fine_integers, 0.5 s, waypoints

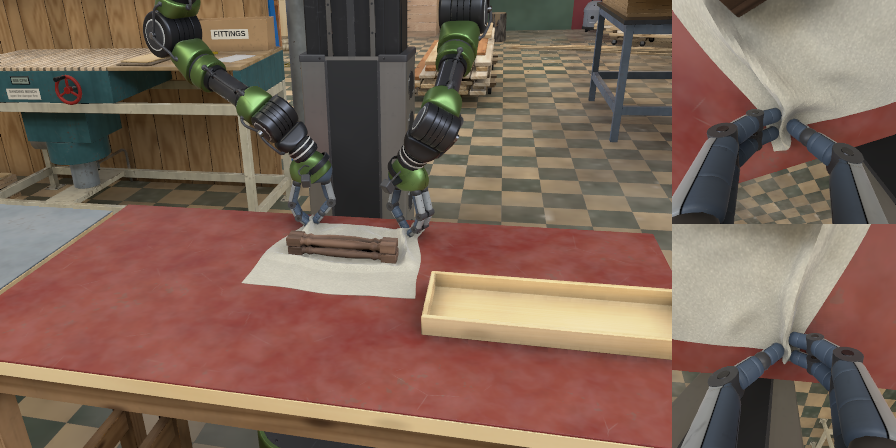R 105 -58 16, 1 -3 -100, 27 -96 3, 5, tips 0 -8 144, 12 13 146, -12 13 146. L 115 161 16, 1 3 -100, -48 -88 -3, 6, tips 0 12 144, 12 -11 146, -12 -12 146. Base. Camera 1288 367 559, -87 -27 -41, -28 96 -5
10478,-5753,1595,30822,4294,70,461,0,-848,14393,1151,1315,14602,-1152,1332,14605,11480,16127,1621,-30096,7726,-86,623,0,1151,14429,1151,-1132,14618,-1152,-1231,14618,0,0,0

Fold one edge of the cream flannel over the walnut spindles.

11463,-5450,2618,30892,3902,-453,30,0,-213,14579,1152,448,14665,-1151,451,14653,12599,15875,2664,-30281,7143,401,0,0,584,14583,1152,-412,14697,-1152,-501,14692,-23,38,1
